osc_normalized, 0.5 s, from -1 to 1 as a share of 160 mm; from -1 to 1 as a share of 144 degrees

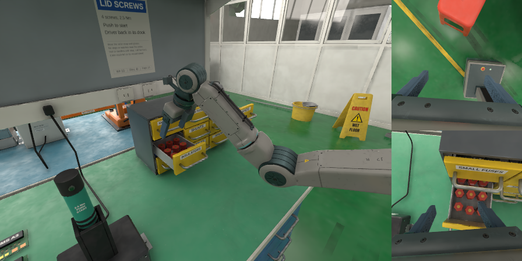R 738 -547 250, 38 -25 -89, -54 -84 0, 82. L 450 378 235, 0 0 -100, 0 -100 0, 110. Camera 601 12 531, 9 -89 -45, -100 -9 -2

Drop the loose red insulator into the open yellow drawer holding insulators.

[-0.002, -0.001, 0.061, -0.001, -0.003, 0.000, -1.00, 0.000, 0.000, 0.000, 0.000, 0.000, 0.000, -1.00]
